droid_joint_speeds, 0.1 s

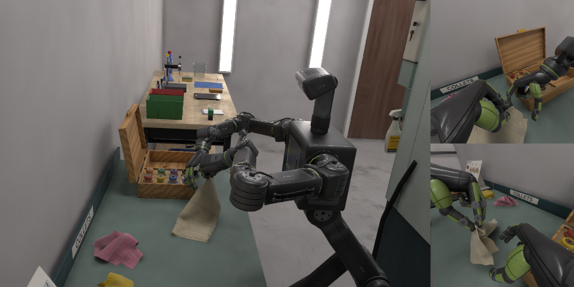R joints 72 59 -75 113 -77 48 -155, 418 -96 106, -36 49 -79, 83 55 -4, 66, tips 15 6 124, 23 87 126, 6 87 125, -10 41 66, -22 39 60. L joints 96 33 -90 133 -135 70 -69, 404 -39 176, 9 -49 -87, -98 12 -16, 0, tips 15 -32 124, 23 -46 124, 7 -46 125, -10 -43 56, -22 -41 51. Torso joints 398. Base. Camera 484 1286 792, -7 -93 -35, -100 5 7

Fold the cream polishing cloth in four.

[-0.02, -0.18, -0.03, -0.03, -0.07, -0.01, 0.02, 0.31, 0.000, 0.000, 0.000, 0.000, 0.000, 0.000, 0.000, 0.000, 0.000, 0.000, 0.000, 0.000, 0.000, 0.000, 0.000, 0.00, 0.00, 0.00, 0.00, 0.00, 0.00, 0.00, 1.00, 0.000, 0.000, 0.000, 0.000, 0.000, 0.000, 0.000, 0.000, 0.000, 0.000, 0.000, 0.000, 0.000, 0.000, 0.000, 0.000, 0.000, 0.000, 0.00]
